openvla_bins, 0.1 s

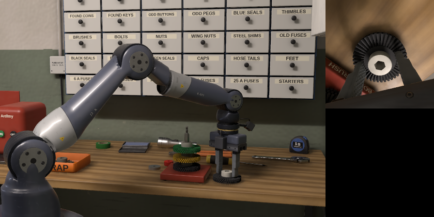R 201 195 1391, 0 99 13, 70 9 -71, 50. Camera 406, 0 -99 -13

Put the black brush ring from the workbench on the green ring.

128 128 128 128 128 128 23
